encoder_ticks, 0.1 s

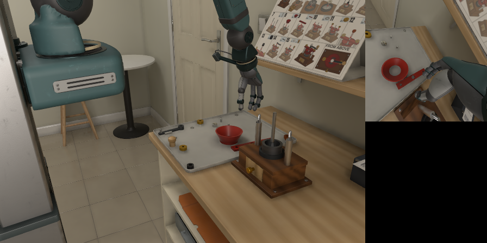R joints -5 52 104 4 -9, 579 54 165, -26 -12 -96, 94 21 -28, 47, tips 15 17 124, 24 79 126, 6 80 125. Torso joints 820. Base. Camera -37 -667 525, 42 81 -40, 88 -48 -4
1992,2637,3226,2090,1945,47,15,17,124,24,79,126,6,80,125,820,0,0,2048

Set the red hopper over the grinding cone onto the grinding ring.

1948,2747,3054,2239,1961,29,15,26,124,24,67,126,6,68,125,820,0,0,2048
